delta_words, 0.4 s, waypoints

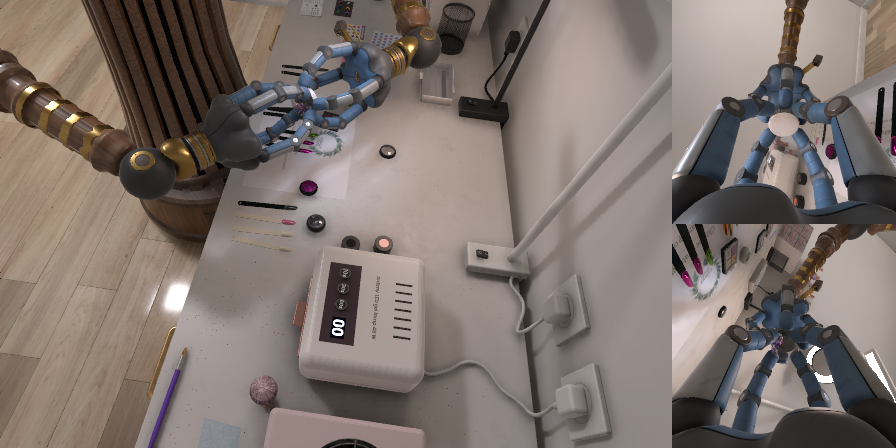R -34 537 600, 79 0 61, 16 -96 -21, 33, tips 0 -25 181, 26 1 180, 0 28 181, -27 1 181. L -9 536 618, -79 0 -61, -56 42 72, 43, tips 0 31 179, 32 0 179, 0 -32 179, -32 0 179. Camera 1442, 6 84 54, 100 -7 0

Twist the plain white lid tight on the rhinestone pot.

R right 0 tipaway 0 close 15t500515493i483499492m500480491r518499492 L right 1 away 1 close 18t500493498i489500496m500511496r511500496
